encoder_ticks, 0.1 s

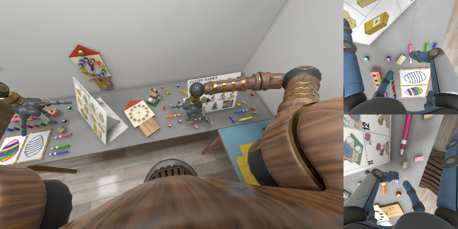R joints 57 81 -118 127 65 -74 -68, 486 -218 104, 0 0 -100, -81 59 0, 24, tips 0 -21 179, 144 0 160, 0 22 179, -146 0 158. L joints 81 85 -103 80 87 -77 43, 590 716 178, -1 -1 -100, -73 -68 1, 71, tips 0 45 179, 146 0 158, 0 -45 178, -146 0 158. Torso joints 390. Base. Camera 101 -10 857, 48 -9 -87, -18 -98 0
2695,2972,706,3491,2792,1208,1272,24,0,-21,179,144,0,160,0,22,179,-146,0,158,2974,3015,881,2962,3043,1171,2536,71,0,45,179,146,0,158,0,-45,178,-146,0,158,390,0,0,2048

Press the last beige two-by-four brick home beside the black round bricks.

2696,2973,707,3492,2793,1208,1272,24,0,-21,179,147,0,156,0,22,179,-145,0,158,2965,2978,876,2893,3020,1195,2547,71,0,45,179,146,0,158,0,-45,178,-145,0,158,390,0,0,2048
